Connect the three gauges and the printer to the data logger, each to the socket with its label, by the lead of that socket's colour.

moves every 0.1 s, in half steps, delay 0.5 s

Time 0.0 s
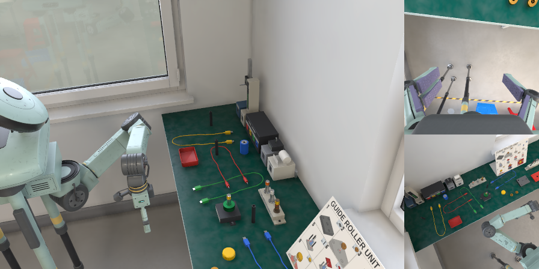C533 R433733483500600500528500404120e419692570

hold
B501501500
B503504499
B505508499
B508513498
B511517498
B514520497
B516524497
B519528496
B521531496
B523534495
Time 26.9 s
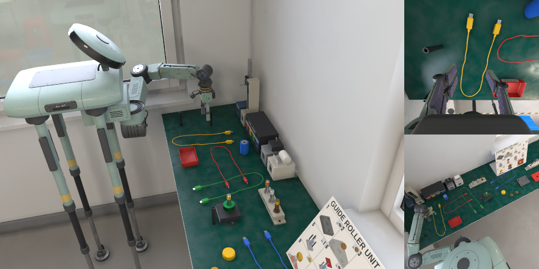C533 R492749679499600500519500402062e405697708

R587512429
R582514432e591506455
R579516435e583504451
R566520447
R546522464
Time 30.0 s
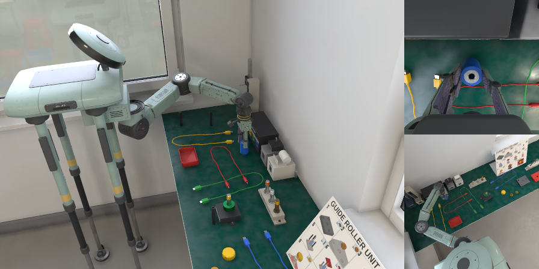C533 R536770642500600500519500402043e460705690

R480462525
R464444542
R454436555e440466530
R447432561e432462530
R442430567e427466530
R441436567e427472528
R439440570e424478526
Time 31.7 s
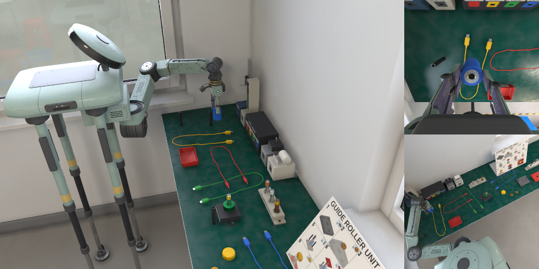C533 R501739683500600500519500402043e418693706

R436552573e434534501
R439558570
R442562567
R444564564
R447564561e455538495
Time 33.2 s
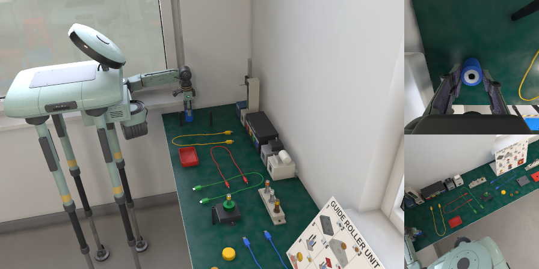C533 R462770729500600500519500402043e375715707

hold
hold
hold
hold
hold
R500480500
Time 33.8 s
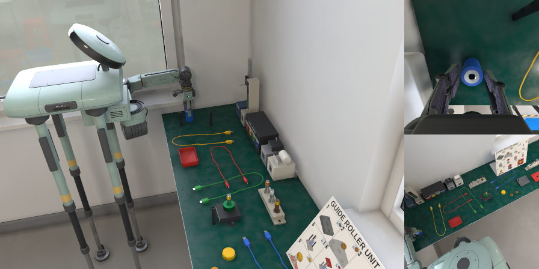C533 R462770729500600500519500402059e375715707

R500458500
R500442500
R500444500e503468497
R502462499
hold
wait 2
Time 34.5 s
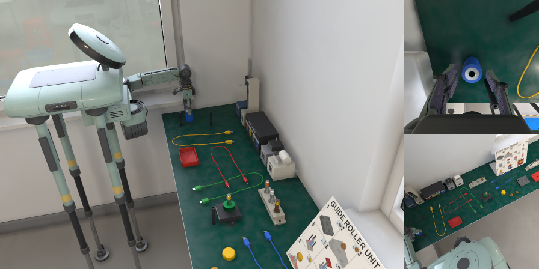C533 R462766729500600500519500402062e375713707

R507484496500500500472
R518468491
R543464477
R565476464e557478510
R581486456e568480511
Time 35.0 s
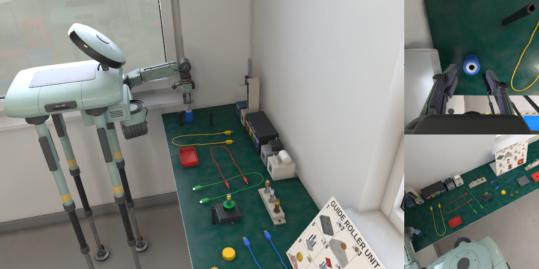C533 R462758729500600500519500402062e375709707

R585494454e576488511
R583500455e576494509
R581502456e573496506
R565506464e557498502
R547508474
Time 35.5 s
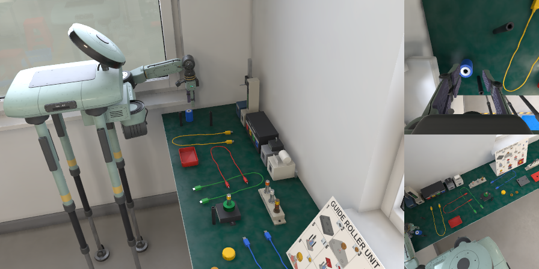C533 R470752725500600500519500402043e383705708

R525506486
hold
hold
hold
R500516500
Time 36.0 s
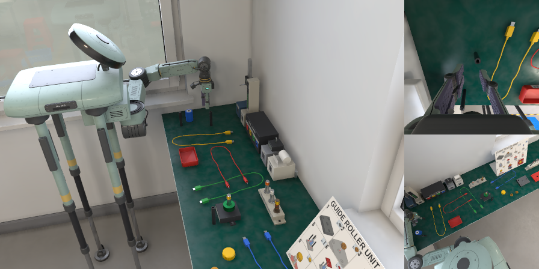C533 R491751713499600500519500402034e402703710

R499532498
R498544499
R498544501
R500540500e495518504
R500530500e494508502
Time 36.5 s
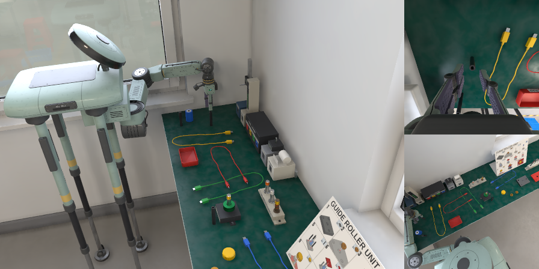C533 R494752712500600500519500402034e405704710

R499514498
hold
R500500500
hold
R500500500500500500475
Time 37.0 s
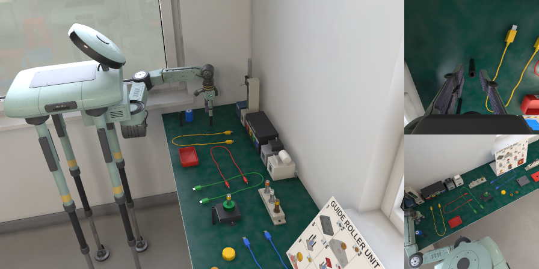C533 R494762712500600500519500402034e404709711

hold
hold
hold
hold
hold
hold
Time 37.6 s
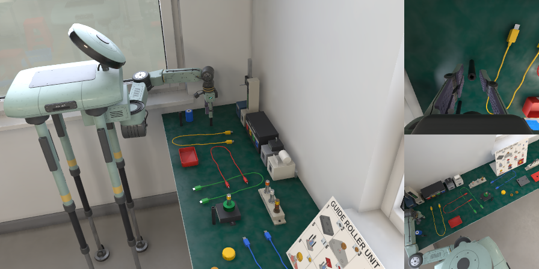C533 R494764711500600500519500402033e404709711

hold
hold
hold
R496484514
R492472529
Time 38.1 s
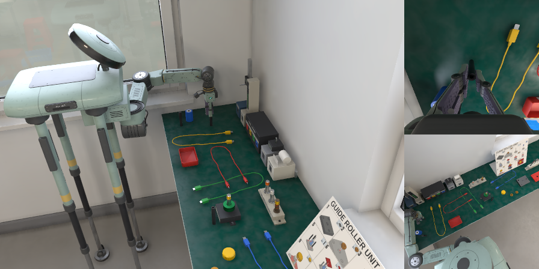C533 R494764711500600500519500402014e404709711

R483472555
R475480578e483494499
R469490594e483498499
R469498599e487502500
R472510589e494510502
R476518580e499512502
R484526551e499514502
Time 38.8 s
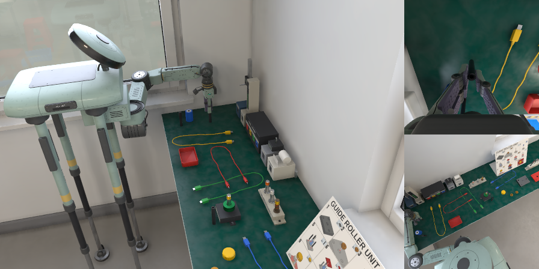C533 R492760717500600500519500402014e402708711

R493528525e496512501
R498518507
R501506502
hold
hold
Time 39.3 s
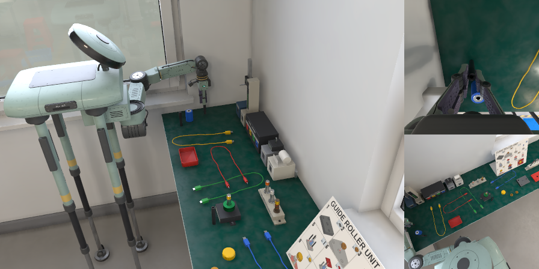C533 R485760741500600499519499402014e400709711

R500502500500500500520
hold
hold
hold
hold
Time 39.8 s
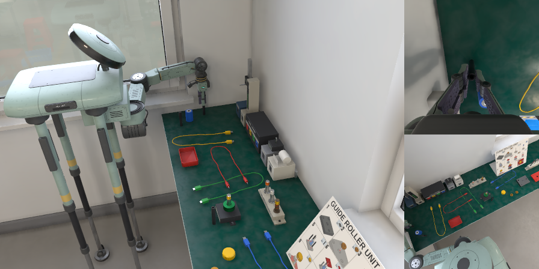C533 R484764744500600500519500402014e400711711

hold
hold
hold
hold
hold
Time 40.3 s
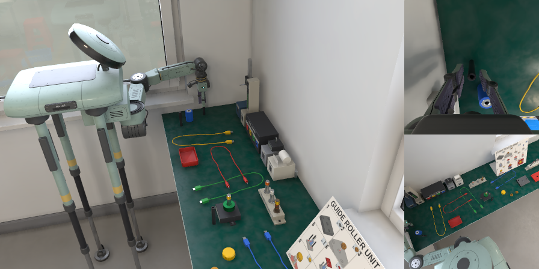C533 R484764744500600500519500402034e400711711

hold
hold
hold
hold
hold
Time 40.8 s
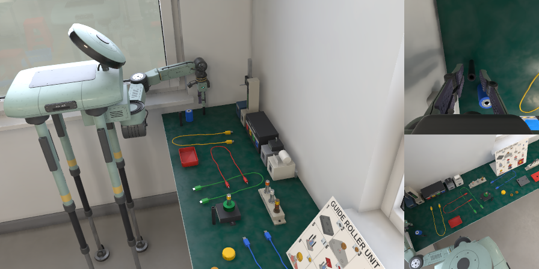C533 R484764744500600500519500402034e400711711

hold
hold
hold
R500476500
R501450498
